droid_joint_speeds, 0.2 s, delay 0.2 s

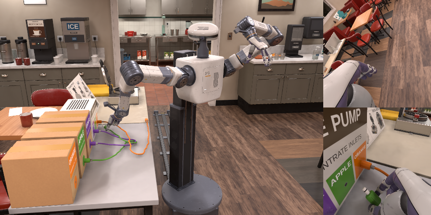R joints -22 107 -106 120 29 -17 -79, -244 -537 37, -27 -42 -86, -84 55 0, 7, tips 16 32 124, 15 61 125, 6 45 63, -10 43 56, -22 42 51. L joints 134 30 -80 112 -79 100 -96, 397 52 473, 0 0 -100, -100 0 0, 96, tips 15 12 123, 21 -106 124, 4 -106 125, -13 -107 122, -28 -104 102. Torso joints 674. Base. Camera 1227 -1285 739, -73 59 -33, 63 78 0

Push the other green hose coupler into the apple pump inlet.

[-0.03, -0.08, 0.05, -0.07, 0.06, -0.01, -0.02, 1.00, 0.000, 0.005, -0.003, 0.005, -0.004, -0.002, 0.000, 0.000, 0.000, 0.000, 0.000, 0.000, 0.000, 0.000, 0.000, 0.00, 0.01, 0.00, 0.00, 0.00, 0.00, 0.00, 0.00, 0.000, 0.000, 0.000, 0.000, 0.000, 0.000, 0.000, 0.000, 0.000, 0.000, 0.000, 0.000, 0.000, 0.000, 0.000, 0.000, 0.000, 0.000, 0.00]
